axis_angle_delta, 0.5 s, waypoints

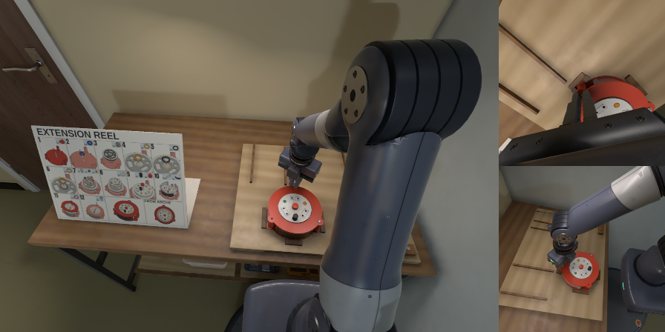R 457 49 886, 1 0 -100, -51 -86 -1, 8. Base. Camera 17 159 1511, 62 4 -78, 7 -100 0

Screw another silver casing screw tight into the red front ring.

position: -0.1 0.0 0.1; rotation: 0.01 0.00 -1.00 66.3; gripper: 0.0
base: 0.0 0.0 0.0
